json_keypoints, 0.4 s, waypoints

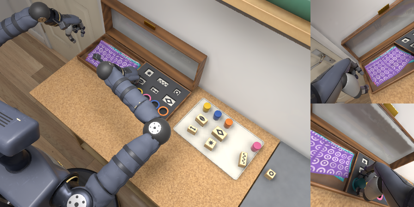R 581 -10 54, 0 0 -100, 96 -27 0, 24, tips 15 26 124, 24 64 125, 6 66 125, -10 43 56, -22 41 51. L 588 274 168, -1 -9 -100, -100 9 0, 19, tips 15 -23 124, 15 -70 126, 6 -43 74, -10 -41 66, -21 -39 60. Base. Camera 55 -492 1081, 43 27 -86, 57 -82 2
{"right": {"points": [581.0, -10.1, 173.7, 560.0, -4.3, 53.7, 602.5, -16.1, 53.8], "thumb": [14.9, 25.8, 124.2], "index": [23.6, 63.8, 125.4], "middle": [6.2, 66.0, 124.7], "ring": [-10.4, 43.0, 55.7], "little": [-21.9, 41.4, 51.0]}, "left": {"points": [589.0, 283.9, 287.1, 569.0, 275.2, 167.5, 607.7, 271.9, 167.6], "thumb": [14.7, -22.9, 124.4], "index": [15.0, -70.3, 125.6], "middle": [6.2, -43.2, 74.2], "ring": [-10.2, -40.6, 66.0], "little": [-21.1, -39.4, 59.5]}, "base": [0.0, 0.0, 0.000]}

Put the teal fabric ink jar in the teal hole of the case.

{"right": {"points": [581.2, -9.8, 173.0, 556.0, -3.0, 53.0, 606.6, -17.0, 53.1], "thumb": [14.8, 20.8, 124.6], "index": [24.0, 69.2, 125.7], "middle": [6.2, 70.8, 125.0], "ring": [-10.1, 42.5, 55.8], "little": [-21.4, 40.9, 51.4]}, "left": {"points": [589.3, 283.9, 287.1, 569.5, 275.2, 167.5, 607.7, 271.8, 167.6], "thumb": [14.6, -23.6, 124.5], "index": [14.8, -70.1, 125.6], "middle": [6.1, -43.3, 74.0], "ring": [-10.3, -40.6, 66.2], "little": [-21.4, -39.1, 59.3]}, "base": [0.1, 0.0, 0.000]}
